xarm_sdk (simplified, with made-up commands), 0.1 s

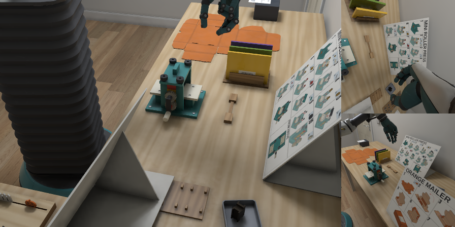R 615 -455 318, -32 -58 -74, 91 3 -42, 31, tips 15 24 124, 23 69 125, 6 70 125, -10 41 66, -21 39 59. Base. Camera 522 -1340 720, -2 79 -61, 100 1 -1
arm.set_servo_cartesian([614.5, -454.5, 318.4, -150.7, 31.5, 108.1])
arm.set_gripper_position(271)
arm.move_thumb(15.1, 23.9, 124.3)
arm.move_index(23.3, 69.5, 125.5)
arm.move_middle(5.7, 69.6, 124.8)
arm.move_ring(-10.1, 40.7, 66.4)
arm.move_little(-21.2, 39.4, 59.5)
base.move(0.0, 0.0, 0.0)

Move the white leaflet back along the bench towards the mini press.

arm.set_servo_cartesian([620.1, -457.2, 324.4, -149.7, 33.3, 113.0])
arm.set_gripper_position(274)
arm.move_thumb(15.0, 24.0, 124.3)
arm.move_index(23.4, 69.3, 125.0)
arm.move_middle(5.8, 69.9, 124.8)
arm.move_ring(-10.1, 40.6, 65.8)
arm.move_little(-20.9, 39.5, 59.6)
base.move(-0.1, 0.0, 0.0)
